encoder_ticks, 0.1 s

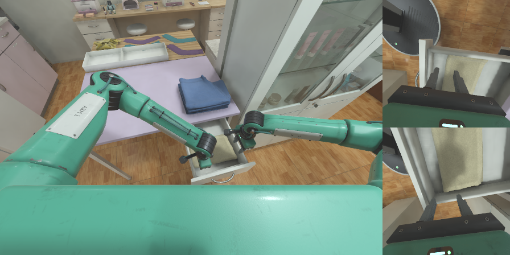R joints 65 56 -96 121 -116 75 146, 434 -244 851, -1 0 -100, 97 24 0, 52. L joints 80 5 -119 111 66 -69 37, 360 -49 828, 5 2 -100, 97 22 5, 37. Torso joints 710. Base. Head 0 56. Camera 126 -2 1488, 55 0 -83, 0 -100 0
2790,2680,952,3420,725,2901,3704,52,2956,2102,695,3310,2796,1265,2470,37,710,0,0,2048,2048,2687

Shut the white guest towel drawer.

2834,2683,982,3415,787,2937,3695,56,2983,2081,694,3350,2765,1228,2503,33,710,0,0,2048,2048,2687
